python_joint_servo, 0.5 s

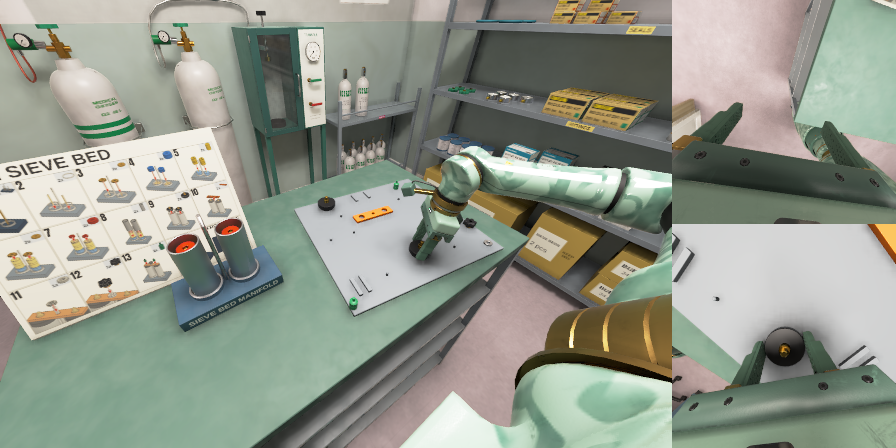R joints 124 95 -123 113 -114 86 -56, 394 -455 33, 13 16 -98, 75 -66 -1, 53. L joints 157 74 -128 110 154 -127 78, 409 406 232, 0 0 -100, 0 -100 0, 110. Torso joints 275. Base. Head -34 40. Camera 162 -48 459, 63 -43 -65, -56 -83 0
right.servo_j([2.165, 1.654, -2.146, 1.976, -1.988, 1.498, -0.977])
right.gripper.move(0.053)
left.servo_j([2.741, 1.287, -2.241, 1.913, 2.685, -2.209, 1.353])
left.gripper.move(0.110)
torso.move(0.275)
base.move(0.000, 0.000, 0.000)
head.move(-0.598, 0.701)

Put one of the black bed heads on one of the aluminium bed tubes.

right.servo_j([2.186, 1.596, -2.048, 2.065, -1.996, 1.613, -0.874])
right.gripper.move(0.043)
left.servo_j([2.740, 1.287, -2.241, 1.913, 2.684, -2.208, 1.352])
head.move(-0.596, 0.701)
